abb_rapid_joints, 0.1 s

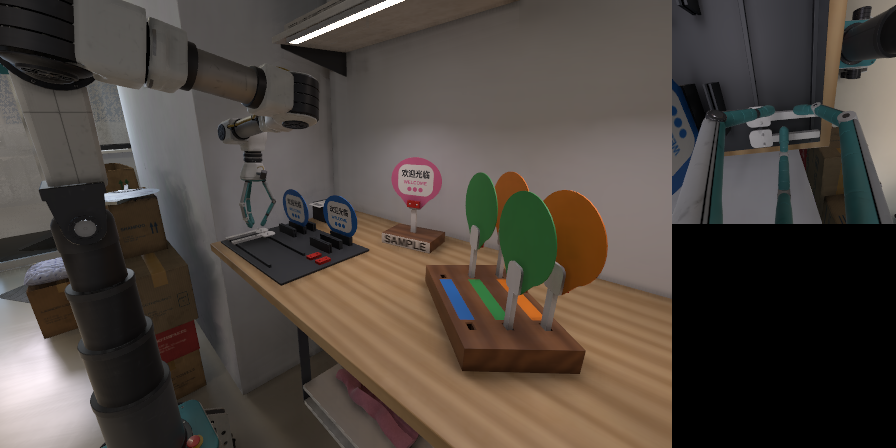R joints 79 4 -100 97 82 -81 -51, 442 158 897, -9 0 -100, -82 57 7, 33, tips 0 -23 199, 20 12 200, -20 12 199. Torso joints 453. Base. Camera 5 -786 1209, 61 73 -31, 76 -65 -4
MoveAbsJ [78.5,3.9,-100.1,96.8,82.1,-80.6,-51.4], vmax, fine, tool0;
g_MoveTo 33.3;
Set_thumb [0.0,-22.9,199.4];
Set_index [20.1,11.6,199.7];
Set_middle [-19.9,11.6,199.4];
Set_torso [452.5];
Set_base [0.0,0.0,0.0];

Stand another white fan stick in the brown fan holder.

MoveAbsJ [77.0,2.3,-101.2,94.4,80.6,-79.1,-55.1], vmax, fine, tool0;
g_MoveTo 32.9;
Set_thumb [0.0,-22.2,199.4];
Set_index [19.3,11.0,199.6];
Set_middle [-19.9,11.7,199.3];
Set_base [0.0,-0.1,0.0];
